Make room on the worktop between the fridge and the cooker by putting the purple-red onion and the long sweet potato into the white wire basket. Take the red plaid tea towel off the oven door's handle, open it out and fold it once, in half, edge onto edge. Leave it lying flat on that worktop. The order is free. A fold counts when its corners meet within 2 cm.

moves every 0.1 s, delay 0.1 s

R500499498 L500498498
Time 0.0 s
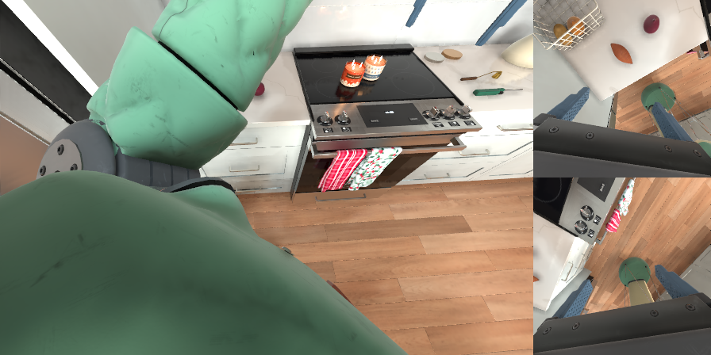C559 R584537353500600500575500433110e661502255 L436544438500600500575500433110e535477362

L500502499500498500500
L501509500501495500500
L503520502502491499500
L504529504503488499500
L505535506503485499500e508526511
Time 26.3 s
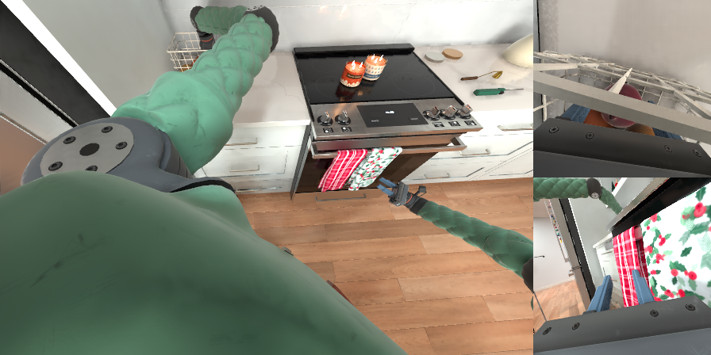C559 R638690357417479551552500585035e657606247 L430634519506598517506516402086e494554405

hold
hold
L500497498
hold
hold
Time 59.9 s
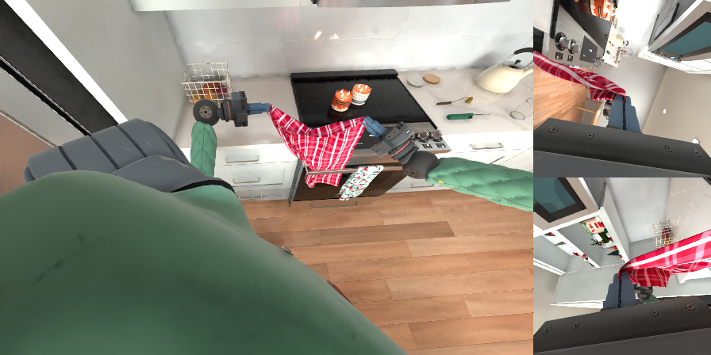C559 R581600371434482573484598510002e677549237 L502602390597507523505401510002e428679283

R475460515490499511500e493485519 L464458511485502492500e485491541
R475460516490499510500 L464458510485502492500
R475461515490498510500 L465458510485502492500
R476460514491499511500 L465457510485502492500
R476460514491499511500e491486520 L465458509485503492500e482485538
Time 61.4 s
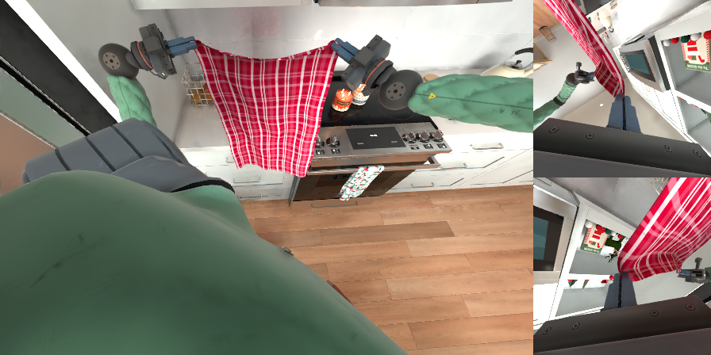C559 R549559396439486578436566461002e665533263 L450561400594489531470434569002e405667308

R496521522494503506500 L487533505501485501500e527514465
R495514532493504506500 L489527520502486500500e525510482
R496508540493505507500 L491521532502487500500e521508500
R497502547494507508500 L493517542503488500500e521505513
R498499548495508507500 L495513546504490500500e519503521
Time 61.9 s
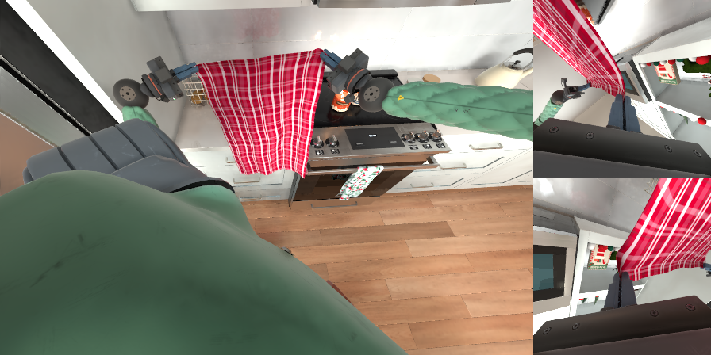C559 R546570412444489582426552457002e657540276 L444578408583490555453433557002e417675293

R499496547495507506500 L496509546504491500500e517501525
R500495544496506505500 L496506545503491500500
R501493539497506503500 L495502543503493500500
R501492536498506501500 L495498543
R501491533498505499500 L495495542501498501500
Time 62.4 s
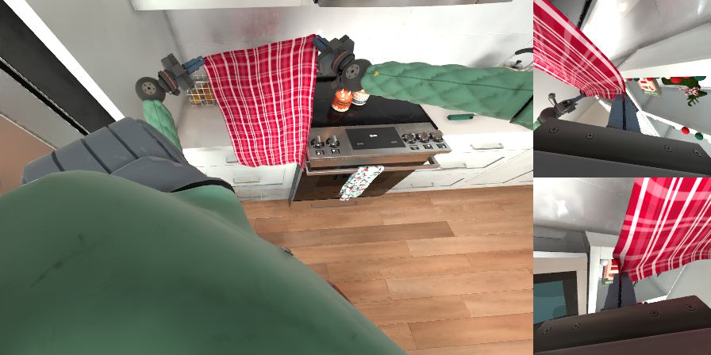C559 R544570437454491588417541461002e644540291 L443584433574485566445430546002e425675304

R501491533498504498500 L495494543
R501490532499504497500 L494493543501498500500
R502490532499504497500e472496522 L495493543e502486539
R503490532498504498500e471497522 L495493542e502485539
R503490531498504498500e470499521 L495493542500498501500
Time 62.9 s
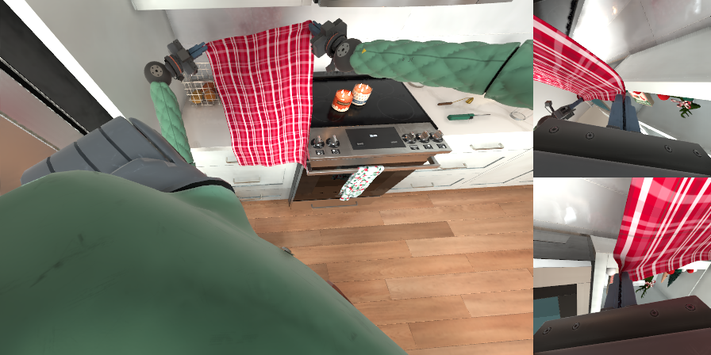C559 R543567456459496591417542464002e631536302 L441583457573484566445429544002e424669324

R503490531499504498500e468503522 L494493543501498501500
R502490532499504497500 L494493543
R503490531499504497500 L494493542
R503489530498504498500 L493492540
R504490526498504498500 L494493535501498501500
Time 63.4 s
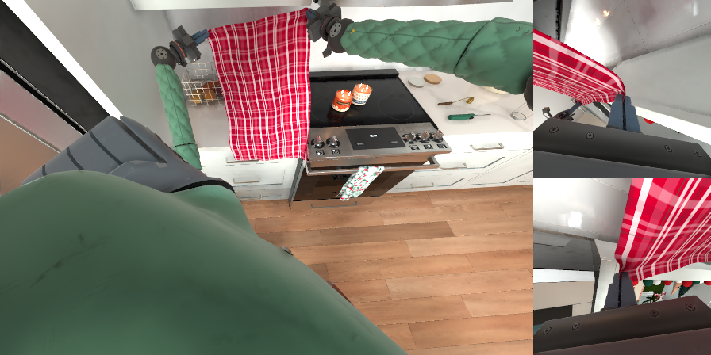C559 R542564475462501593417544466002e616534311 L440582481573484566445428543002e424659342

R504490521 L494493529
R506492513500503498500 L495493519
R507498505500502497500 L496497509
R506509500500500495500 L496504501500499502500
R506522498500498492500 L496512496500499504500
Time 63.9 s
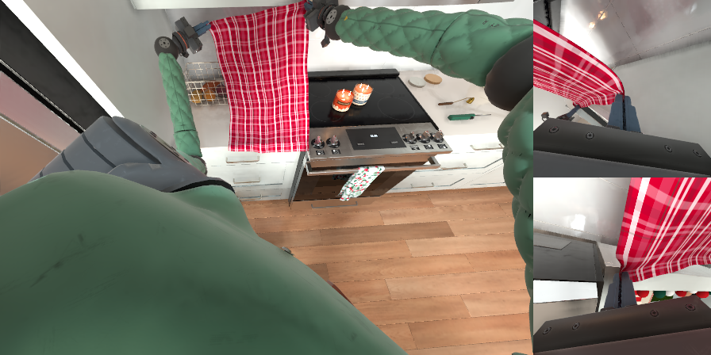C559 R541563486464505593418546466002e607535316 L440581495573485567446427542002e424653351

R505532499500497489500 L496520494501500506500
R505535499499497488500 L496522495501501507500
R505528498499497490500 L496516496500500505500
R505517497500498493500 L496509496500500504500
R505505495 L497502496
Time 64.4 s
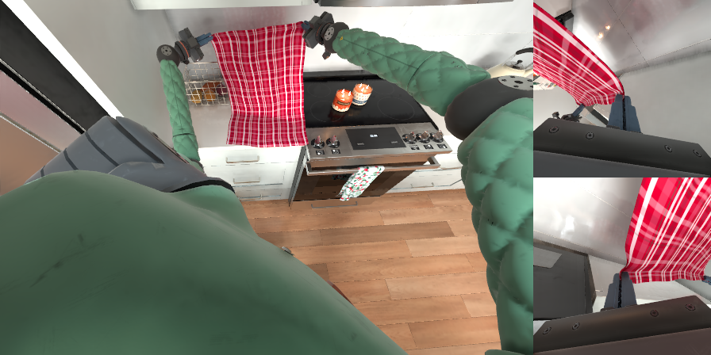C559 R542580487459514590430558459002e605556317 L439592494575491565454422543002e421655348

L497497497
hold
hold
R504495496
hold
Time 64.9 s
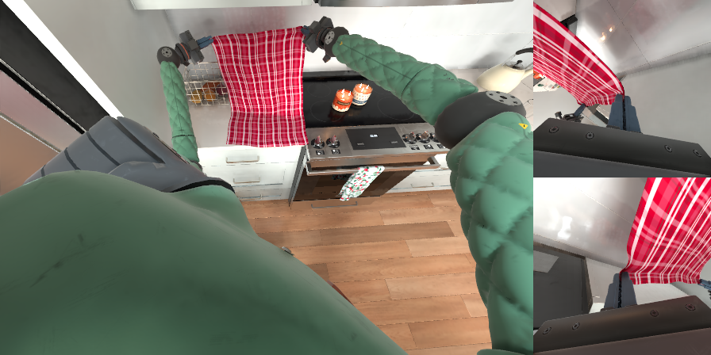C559 R542583487458515590431559458002e605561316 L440593494576493565455422543002e421655347

hold
hold
hold
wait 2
R504494495
hold
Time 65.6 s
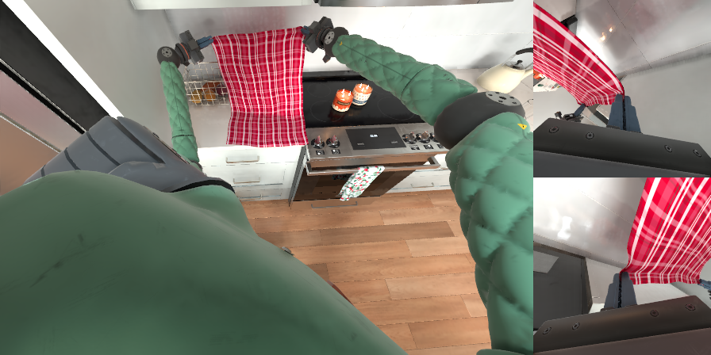C559 R542583487458515590431559458002e605561316 L440593494576493565455422543002e421655347

R504493496 L496494497
R503491495501500500500 L496491495499498500500
R502487494 L495486492498497499500
R501483493502499501500 L493479487497497498500
R499477492503498502500 L492473482496496498500
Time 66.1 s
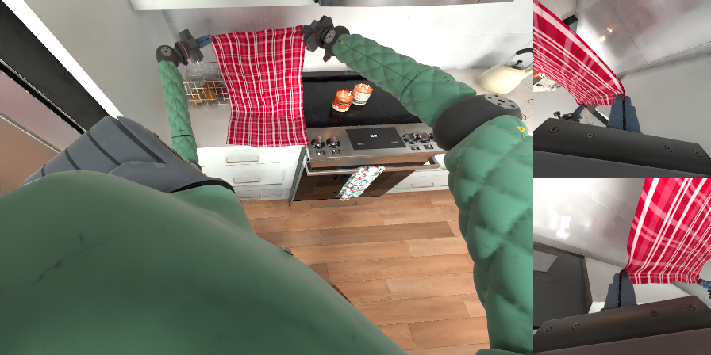C559 R542581487457514589431559458002e606562316 L439591492575493566454423544002e420655346

R498476491503497503500 L491469478494495498500
R497472492503496503500 L490466477494495498500
R497473492503496503500 L490465477494495497500
R497473492502497503500 L491465477494495497500
R497474492502497503500 L491466477494495497500
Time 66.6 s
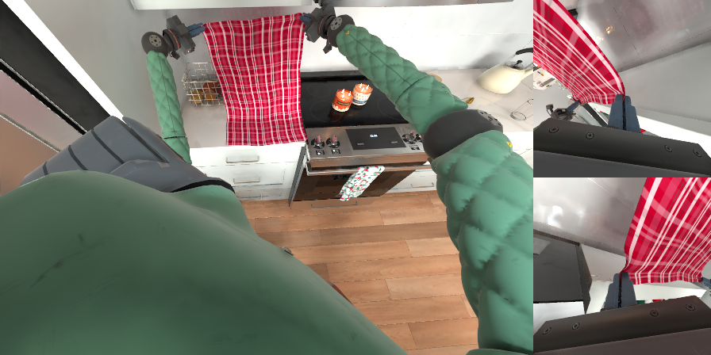C559 R538570485450508586431556454002e605570315 L436577482569498572448430548002e413655343

R497473492503496504500 L491465476494495497500
R497473492503496504500 L491464476494495497500
R497474492502496503500 L492466477494495497500
R498475493502496503500 L492469479495495497500
R500480494502497503500 L494474482496496497500
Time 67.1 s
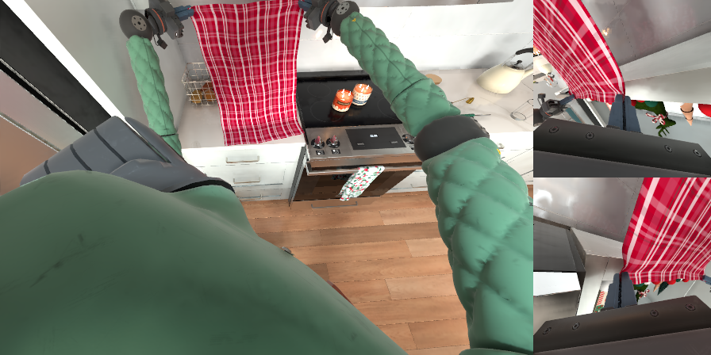C559 R534558482442502581432553450002e603574316 L432561471563503578440439551002e407652344

R501485495 L495480487497497498500
R503490496501500501500 L496487492
L497492494
R504496497
hold
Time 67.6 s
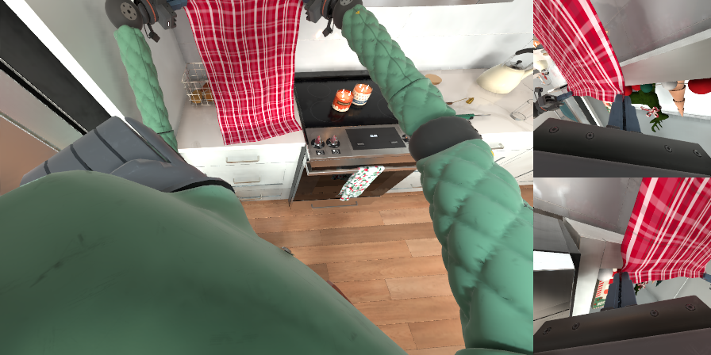C559 R533553481438499579432551448002e601575316 L430553466560505579436443552002e405649345

hold
hold
hold
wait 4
R505496494 L498495495
R506495490 L499494492
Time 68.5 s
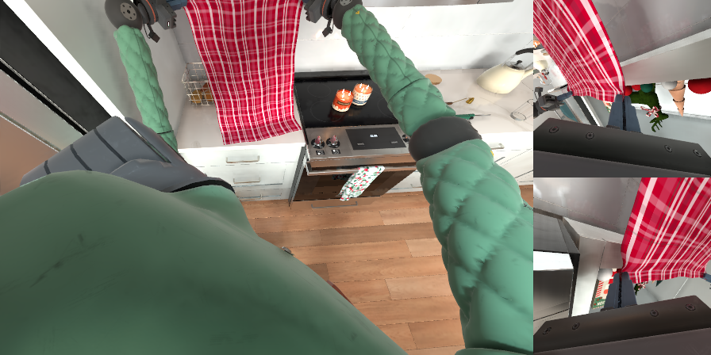C559 R532553481438499579432551448002e601575316 L430553466560505579436443552002e405650345

R508493483 L500494488499500499500
R509492477 L501493483
R509492470500500499500 L503492478499501499500
R510491464 L503491474498501499500
R510490459501499499500 L503490470498501499500
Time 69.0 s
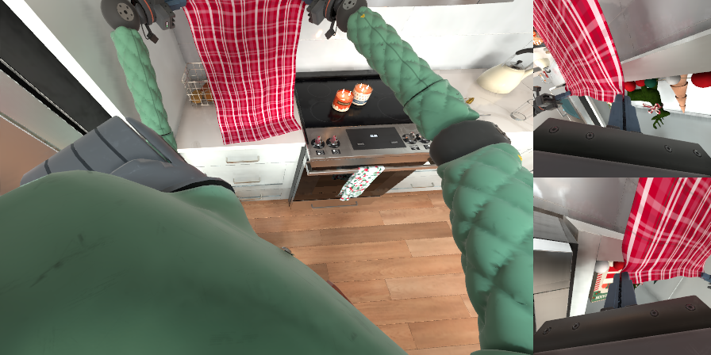C559 R534552472438499579432551447002e613573311 L432552460561506579436445554002e405651343

R510490454 L503490468498501499500
R510489451 L504490466498502499500
R510488450500499499500 L504489464498502499500
R509489450 L504489464498502499500
R509490449501499499500 L504490465497502499500
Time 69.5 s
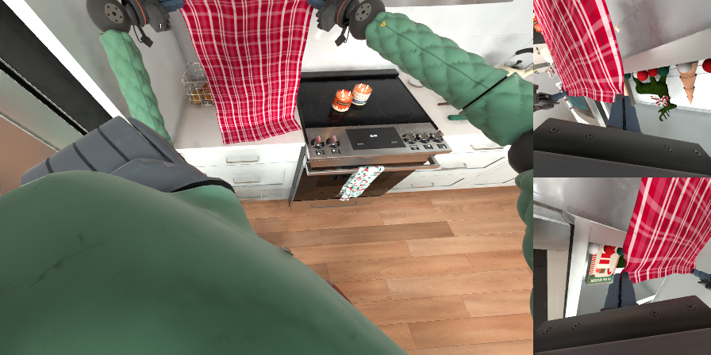C559 R537548449437499578433551446002e636559297 L434548444564507576437448558002e404653339

R509489451501499499500 L504491466497502499500
R509490453500499499500 L504491468498501499500
R508491458 L503491471498501499500
R508492462 L503492473
R507493467501499499500 L502493477499501500500
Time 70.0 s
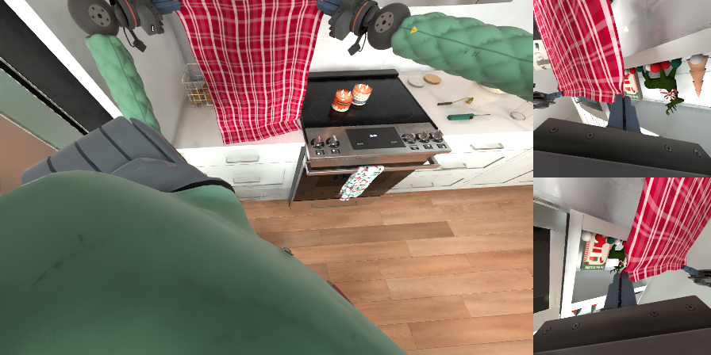C559 R540544426435499576434552445002e652538282 L437545428567509574438452562002e402654337

R506494473 L501493482499501500500
R506495481 L501495487499501500500
R505495488 L500496491
R503496493
R503497495
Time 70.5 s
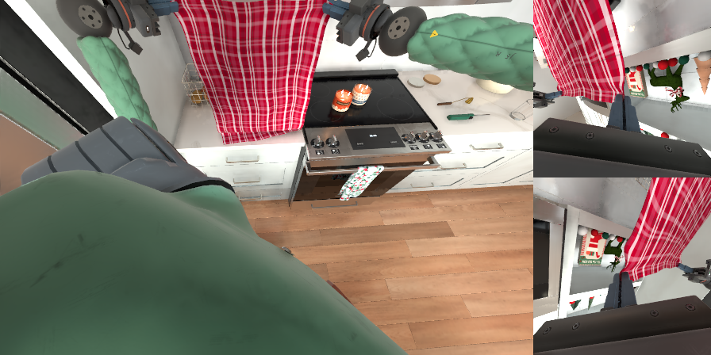C559 R542543415434499575435552444002e657532275 L439543420569510572439454565002e401654336

L498497497500499500500
hold
hold
hold
hold
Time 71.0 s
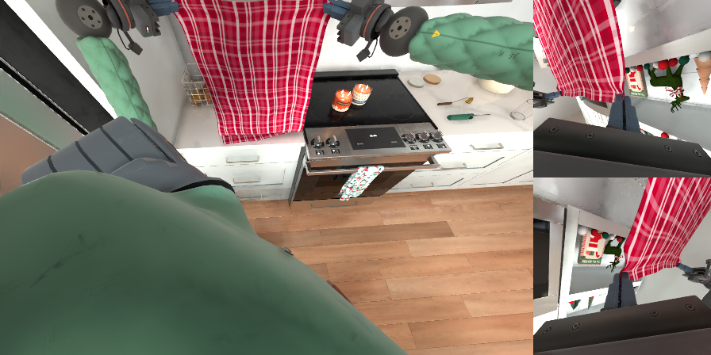C559 R542543414434499575436552444002e658531274 L439543420568510572439454565002e402655336

hold
hold
hold
hold
hold
